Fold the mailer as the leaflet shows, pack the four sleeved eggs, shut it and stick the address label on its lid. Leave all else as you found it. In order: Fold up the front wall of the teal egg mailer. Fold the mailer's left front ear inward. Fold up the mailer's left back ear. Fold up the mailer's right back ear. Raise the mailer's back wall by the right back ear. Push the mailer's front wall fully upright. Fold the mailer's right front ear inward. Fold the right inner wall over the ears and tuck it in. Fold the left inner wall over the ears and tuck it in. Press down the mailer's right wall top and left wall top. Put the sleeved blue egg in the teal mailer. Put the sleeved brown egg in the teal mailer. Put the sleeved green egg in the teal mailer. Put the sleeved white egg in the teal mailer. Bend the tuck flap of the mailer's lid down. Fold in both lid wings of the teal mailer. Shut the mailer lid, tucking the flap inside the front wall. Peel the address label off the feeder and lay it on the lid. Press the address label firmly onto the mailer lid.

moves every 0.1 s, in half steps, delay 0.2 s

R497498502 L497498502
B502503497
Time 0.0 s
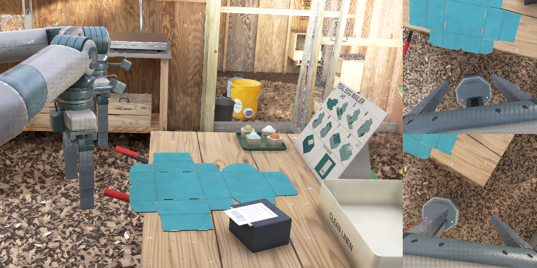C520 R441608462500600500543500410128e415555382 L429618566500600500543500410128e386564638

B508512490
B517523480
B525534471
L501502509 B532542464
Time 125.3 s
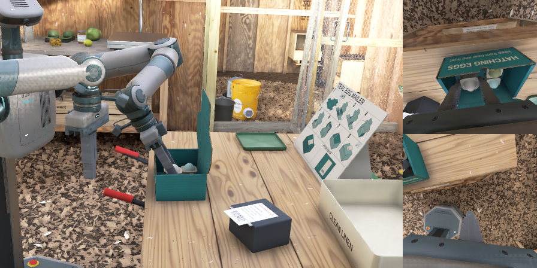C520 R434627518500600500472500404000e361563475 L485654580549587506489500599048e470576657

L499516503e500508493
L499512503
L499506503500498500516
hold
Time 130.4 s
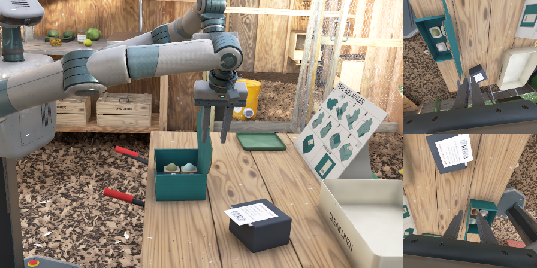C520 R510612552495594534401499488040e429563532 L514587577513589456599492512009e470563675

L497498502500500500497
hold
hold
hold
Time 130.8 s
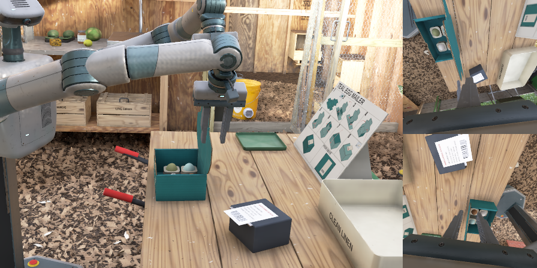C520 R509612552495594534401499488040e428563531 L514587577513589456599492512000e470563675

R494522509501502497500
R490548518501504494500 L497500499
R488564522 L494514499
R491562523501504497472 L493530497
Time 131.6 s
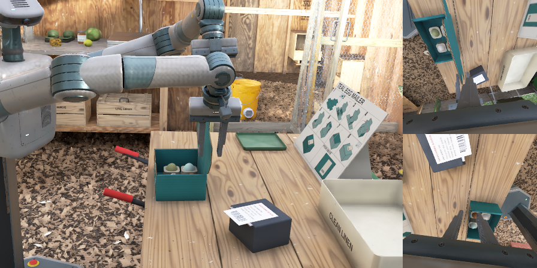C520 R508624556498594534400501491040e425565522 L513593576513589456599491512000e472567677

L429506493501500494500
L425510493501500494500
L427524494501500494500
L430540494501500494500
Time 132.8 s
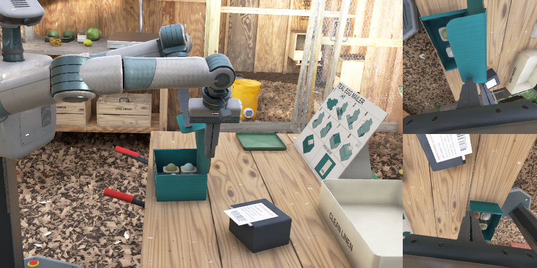C520 R508624556497594534401501490002e425565522 L493611574521588457598482512000e474573685

L498476511e496486505
L503448527500500504500
L512428556499500506500
L521422586500500507500
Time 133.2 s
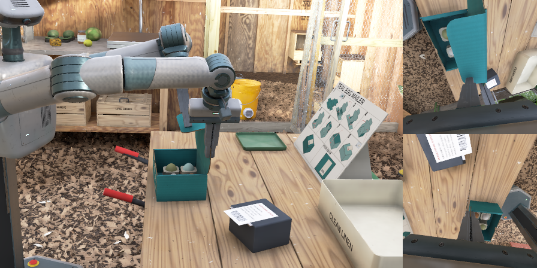C520 R508624556497594534400501490002e425565523 L493608575520588457598483511000e473571686

L524434610501500509500
L520452625504498510500
L509476634507498512500
L500496639511496514500
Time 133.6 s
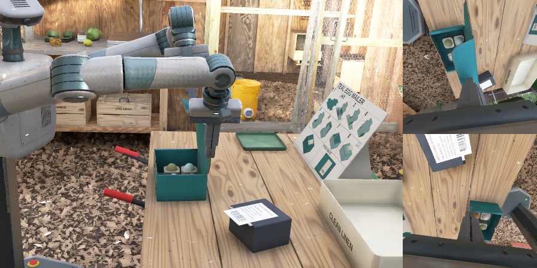C520 R508624556497594534400501491002e425565522 L497597591516589457599488512000e472567698

L494508641512496516500
L495518638512496516540
L498540624510498512500e485530585
L505564606508498509500e486542580
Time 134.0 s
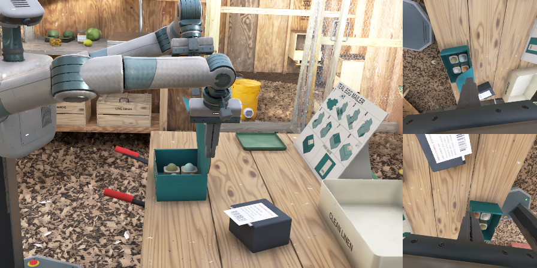C520 R508624556497594534400501491002e425565523 L497597615510592463599495513000e469570715

Re505500511 L511576581
L512570556502500503500
L506546532
L501522513
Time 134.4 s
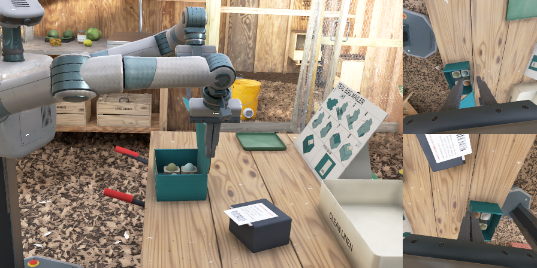C520 R508624556497594534400501491002e425564523 L499609631506594466599499514040e467577728

hold
hold
hold
hold
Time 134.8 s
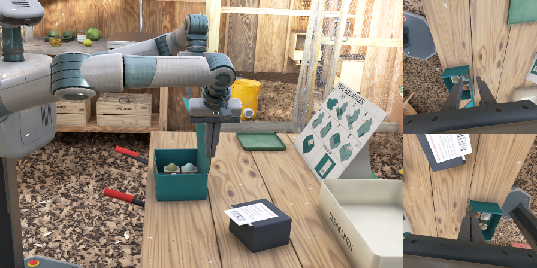C520 R508624556497594534400501491002e425564523 L499612633506594466599499514040e467579729

hold
hold
R498498497 L495496496
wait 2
R497496499
hold
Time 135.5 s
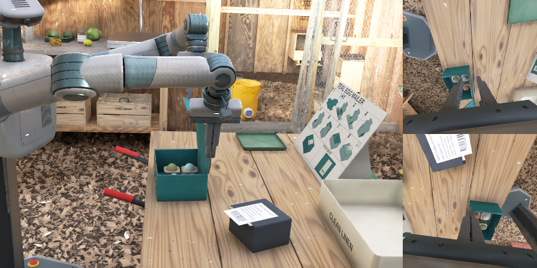C520 R508624556497594534400501491002e425564523 L499611632506594466599499514040e467579729

hold
R497498499500500500505 L496522490502496499500
L494548480501492497500
L496566474501492497500
L498564475
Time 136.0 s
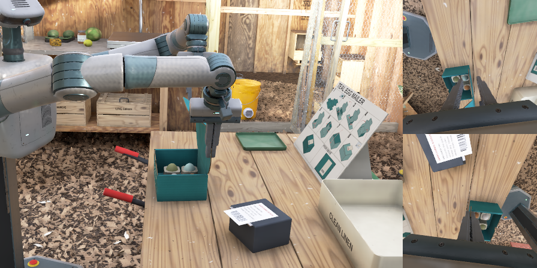C520 R508624556497594534400500491002e425564524 L499613631506594466599499515040e467580729

R496496500 L499544484
R496496500
hold
L497498499500500500495
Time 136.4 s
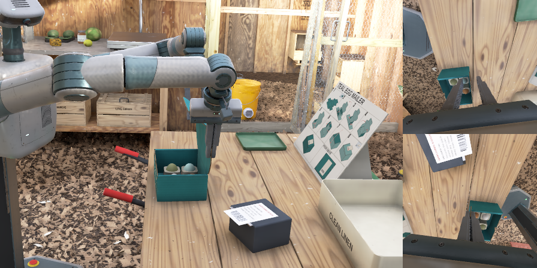C520 R509624556497594534400500491003e425564524 L499623628508594467598498518040e469584728

hold
L497498499500500500495
hold
L497498499500500500495
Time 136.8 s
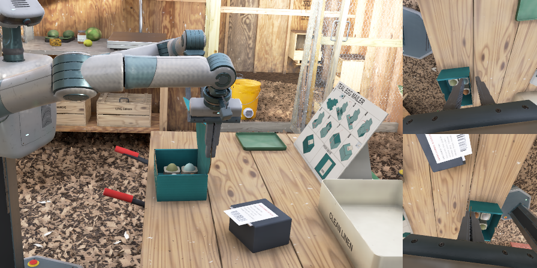C520 R508624556497594534400500491003e425564523 L499624628508594467598498518030e469584728

hold
L497498499500500500495
hold
L497498499500500500495
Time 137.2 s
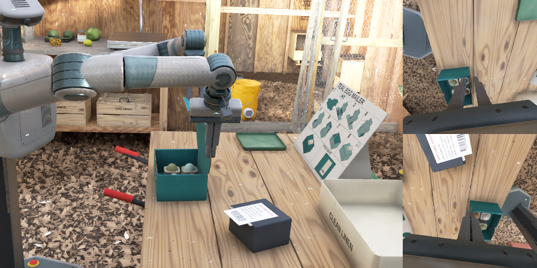C520 R508624556497594534400500491003e425564523 L499624628508594467598498518020e469584728

hold
L497498499500500500495
hold
L497498499499500498497
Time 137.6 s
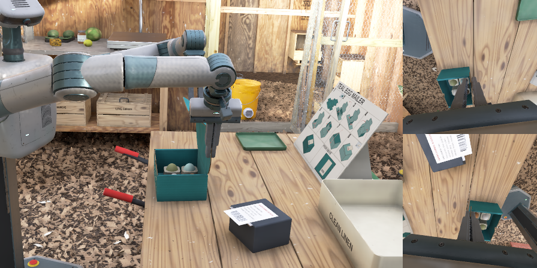C520 R508624556497594534400500491003e425564523 L499624627508594467598498518010e469584728

hold
L498496501500500500497
hold
R496498500502502499500 L497496499500498500500
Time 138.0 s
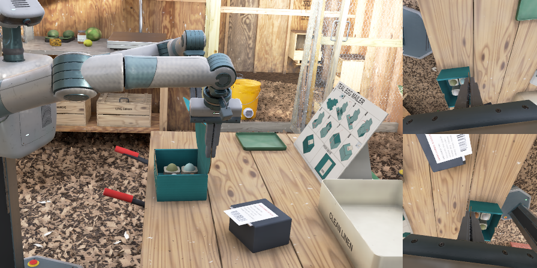C520 R509624556497594534400501490003e425564523 L499624627508594466598498518003e469584728

R493498500501512497500 L492498498501488497500
R487498499502524496500 L486498497501476497500
R481496500502534496500 L481498496499466498505
R477496501501540497500 L479498492500460500500
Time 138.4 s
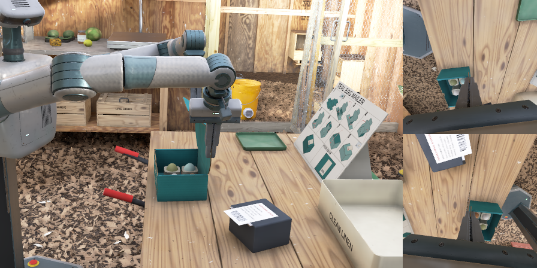C520 R508624556499594534400501494003e423563520 L499624627509594467598498521002e468584728

R475498502502542499500 L479498492498458501500
R476498503502542499500 L477498491500458500500e501480487
R477498505502542499500 L479498489500458500500e503478482
R478496507502544499500 L480498487499456498500e503476479
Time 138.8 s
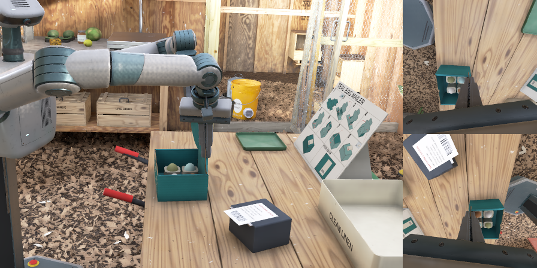C520 R505624556509594534402503517003e415558513 L496624626518594469590497543002e468581728

R476498508502544499500 L480498487500456500500
R478498509502544499500 L481498486500458500500
R479498511502542499500 L481498486498458501500
R479498511503542501500e478478495 L483500485497458499500
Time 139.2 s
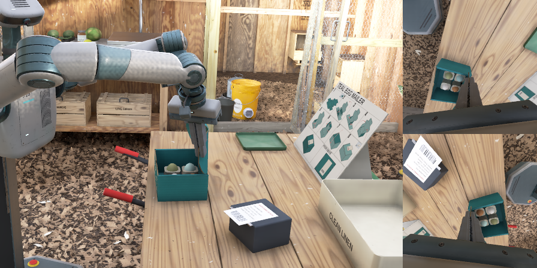C520 R502624557518593531409503542003e408552509 L493624625526593475576497565002e468577724

R480498513503542501500e482482497 L484500482499458498500
R481498514503542501500e485484498 L486498481499458498500
R482498516502542499500e487486499 L486498481499458498500
R483498518502542499500e493490500 L487498480497458499500
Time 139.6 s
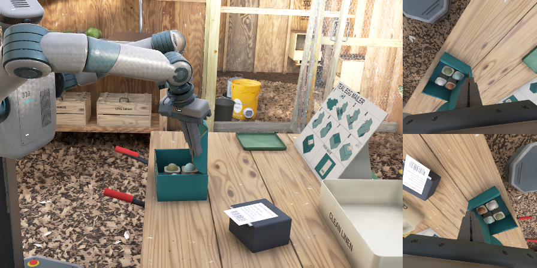C520 R498624559525593527423503564003e403547508 L490624622532593481557497582002e470573717

R484498520502542499500e495492503 L490498480497458499500
R486498519502542499500e498484511 L490498480497458499500
R484500520503542498500e496482512 L489500479498458497500
R484500520504540495500e494484509 L489502479498460494500
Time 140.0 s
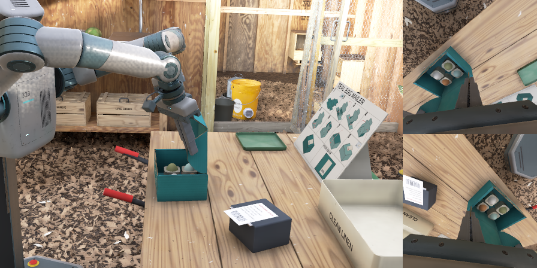C520 R496624561532593520442502582003e400543509 L489624619536593489534498594002e471570709

R482502521504540491500e493488504 L488504477498460489500
R482504521505540490500e495492503 L488504477499460487500
R482504521506538487500e497494502 L488506477498462485500
R482506521508538486500e498498501 L489506479497462483500
